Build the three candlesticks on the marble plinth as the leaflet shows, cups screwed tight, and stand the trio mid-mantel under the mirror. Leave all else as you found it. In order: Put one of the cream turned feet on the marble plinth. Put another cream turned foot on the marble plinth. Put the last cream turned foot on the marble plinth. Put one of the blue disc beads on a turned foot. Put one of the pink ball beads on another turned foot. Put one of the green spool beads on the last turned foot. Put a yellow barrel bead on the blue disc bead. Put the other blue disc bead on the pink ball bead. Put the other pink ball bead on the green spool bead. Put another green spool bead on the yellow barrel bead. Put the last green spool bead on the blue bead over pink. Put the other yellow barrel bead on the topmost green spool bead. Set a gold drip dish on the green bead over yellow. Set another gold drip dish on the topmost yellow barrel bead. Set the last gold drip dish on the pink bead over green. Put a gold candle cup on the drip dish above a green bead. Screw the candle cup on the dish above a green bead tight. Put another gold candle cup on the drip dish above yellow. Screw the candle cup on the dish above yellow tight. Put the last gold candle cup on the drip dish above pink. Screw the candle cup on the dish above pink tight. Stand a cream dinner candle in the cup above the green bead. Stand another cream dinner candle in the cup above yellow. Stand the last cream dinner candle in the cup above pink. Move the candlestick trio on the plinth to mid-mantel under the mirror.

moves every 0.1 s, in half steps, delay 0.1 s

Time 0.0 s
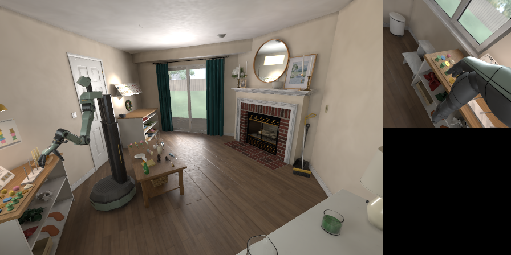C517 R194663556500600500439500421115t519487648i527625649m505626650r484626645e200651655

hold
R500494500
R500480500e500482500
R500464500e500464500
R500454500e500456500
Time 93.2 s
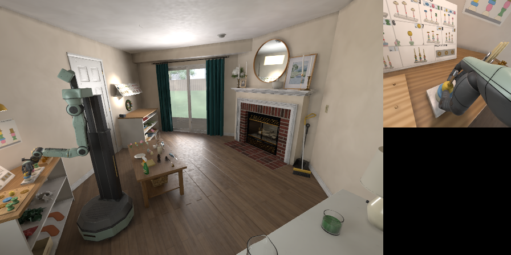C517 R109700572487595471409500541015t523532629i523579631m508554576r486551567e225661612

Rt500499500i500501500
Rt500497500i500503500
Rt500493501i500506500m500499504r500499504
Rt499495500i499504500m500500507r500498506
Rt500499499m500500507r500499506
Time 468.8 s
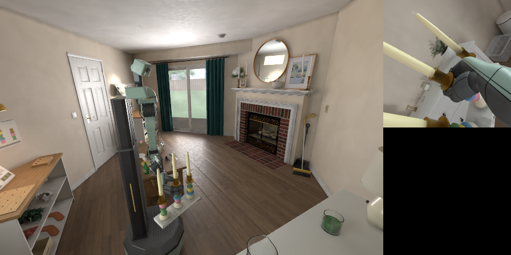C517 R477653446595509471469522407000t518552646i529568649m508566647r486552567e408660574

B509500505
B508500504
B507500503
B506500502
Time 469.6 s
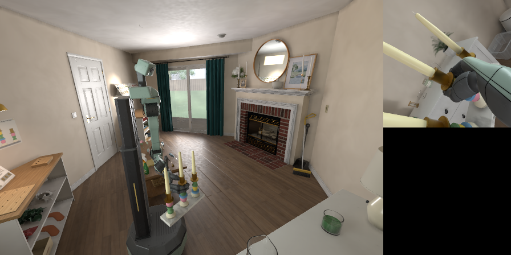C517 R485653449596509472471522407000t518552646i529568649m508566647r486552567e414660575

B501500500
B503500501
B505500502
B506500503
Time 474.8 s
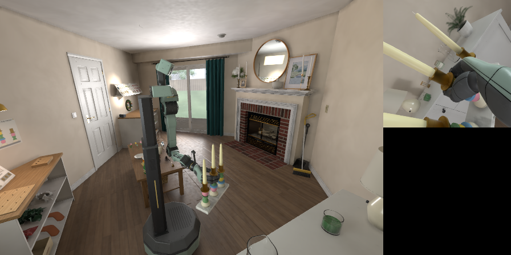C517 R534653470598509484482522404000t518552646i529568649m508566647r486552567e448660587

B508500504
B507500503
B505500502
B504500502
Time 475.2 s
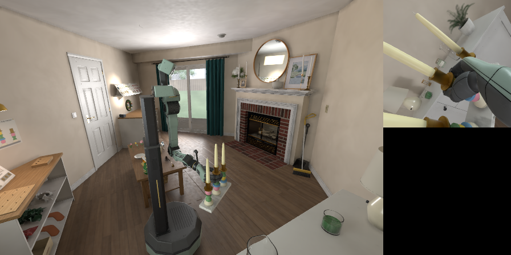C517 R539653472598509485483522404000t518552646i529568649m508566647r486552567e451660589

hold
hold
B501500500
B503500501
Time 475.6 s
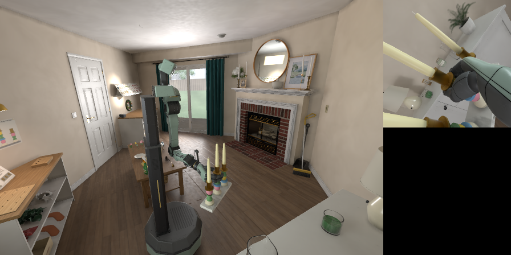C517 R540653473598509485484522404000t518552646i529568649m508566647r486552567e452660589

B504500501
B505500502
B507500503
B508500504
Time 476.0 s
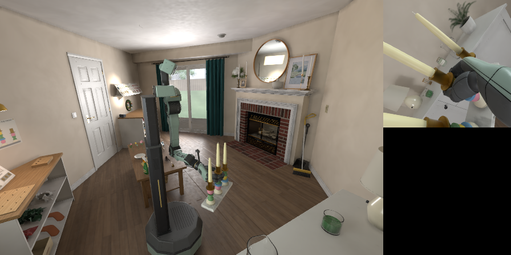C517 R542653474599509486484522404000t518552646i529568649m508566647r486552567e454660590

B509500505
B509500505
B510500505
B510500504
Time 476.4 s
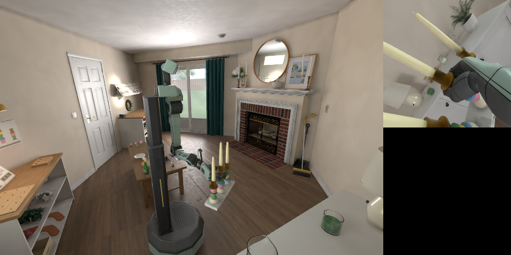C517 R547653477599509487485522404000t518552646i529568649m508566647r486552567e457660591

B510500504
B510500504
B509500505
B508500504
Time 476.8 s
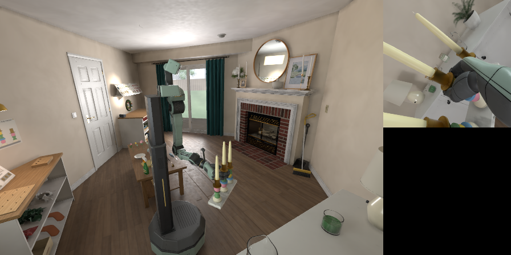C517 R552653480599509488486522403000t518552646i529568649m508566647r486552567e461660593

B507500503
B506500503
B505500502
B503500501
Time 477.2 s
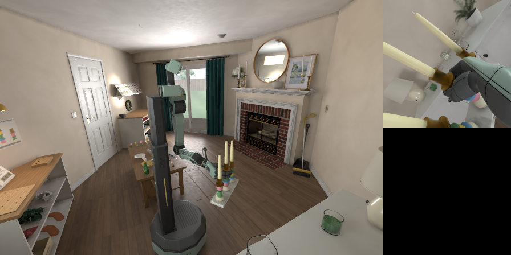C517 R556653482599509489488522403000t518552646i529568649m508566647r486552567e464660594

B502500501
hold
B502500500
B503500501
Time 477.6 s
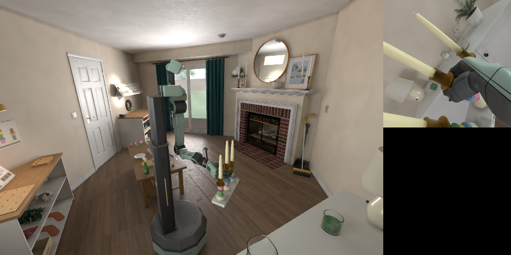C517 R557653483599509490488522403000t518552646i529568649m508566647r486552567e465660595

B504500502
B506500503
B508500503
B508500504
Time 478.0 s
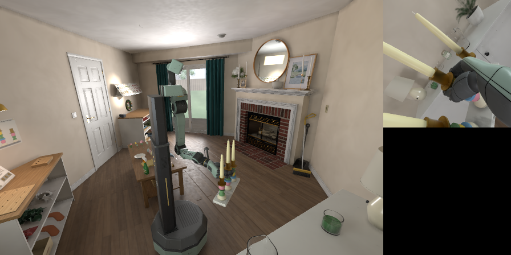C517 R560653484599509490488522403000t518552646i529568649m508566647r486552567e466660595

B509500505
B510500505
B510500505
B510500504
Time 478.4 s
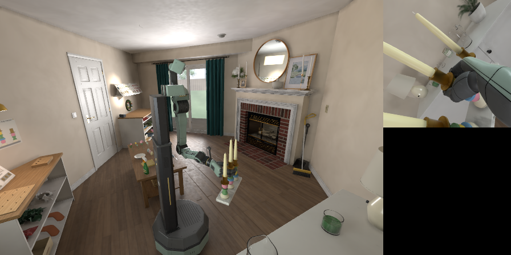C517 R565653487599509492490522403000t518552646i529568649m508566647r486552567e470660597

B510500504
B509500504
B509500504
B508500504
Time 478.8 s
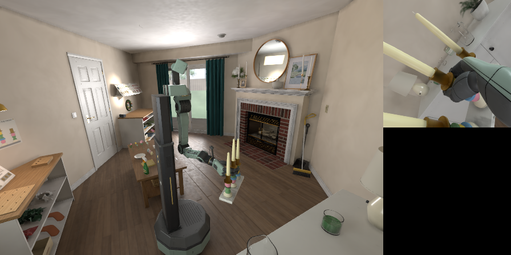C517 R570653490599509493491522403000t518552646i529568649m508566647r486552567e473660599

B507500504
B505500503
B504500501
hold
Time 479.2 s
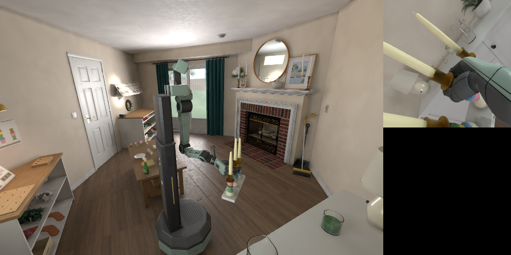C517 R573653493599509494492522403000t518552646i529568649m508566647r486552567e476660600

hold
B500500500
hold
B501500500
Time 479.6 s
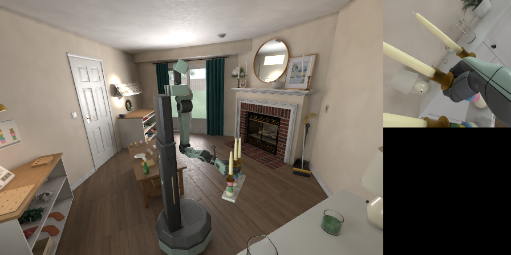C517 R574653493599509494492522403000t518552646i529568649m508566647r486552567e477660601

hold
B502500501
hold
B502500501
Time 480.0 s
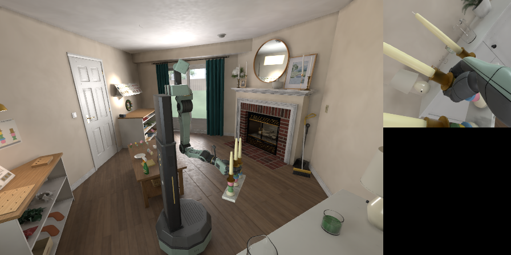C517 R574653493599509494492522403000t518552646i529568649m508566647r486552567e477660601

hold
B502500501
B503500502
B503500502
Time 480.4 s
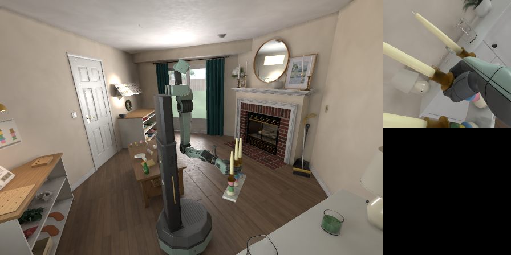C517 R575653494599509494492522403000t518552646i529568649m508566647r486552567e478660601

B503500502
B503500501
B504500501
B504500502
